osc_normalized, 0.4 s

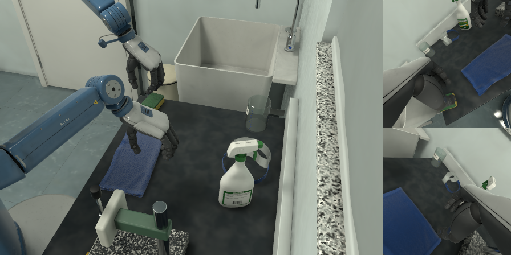R 469 -364 970, -8 1 -100, 93 -37 -8, 65, tips 21 24 176, 30 110 178, 5 111 178, -18 110 173, -40 114 155. L 580 -57 982, -12 11 -99, -68 72 16, 36, tips 22 -38 177, 30 -95 178, 6 -95 178, -18 -95 173, -39 -98 155. Camera 184 -1111 1775, 37 64 -67, 86 -51 0

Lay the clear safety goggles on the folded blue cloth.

[0.553, -0.123, -0.026, -0.011, 0.015, 0.455, 0.04, 0.000, 0.000, 0.000, 0.000, 0.000, 0.000, 0.000, 0.000, 0.000, 0.000, 0.000, 0.000, 0.000, 0.000, 0.000, 0.016, 0.023, 0.001, 0.007, 0.002, 0.003, 0.47, 0.000, 0.000, 0.000, 0.000, 0.000, 0.000, 0.000, 0.000, 0.000, 0.000, 0.000, 0.000, 0.000, 0.000, 0.000]
